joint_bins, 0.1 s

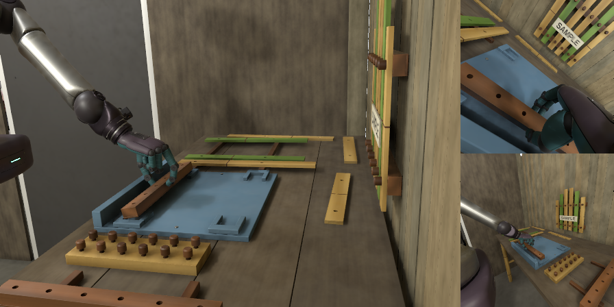R joints -98 60 -59 127 158 13 -89, 421 240 48, 19 0 -98, 98 0 19, 28, tips 16 25 124, 23 68 125, 6 68 125, -10 43 56, -22 42 51. Torso joints 650. Base. Camera 821 -650 362, -24 94 -26, 97 23 -5

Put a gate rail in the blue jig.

127 128 127 128 125 127 131 35 128 128 128 128 128 128 128 128 128 128 128 128 128 128 128 128 128 128 128
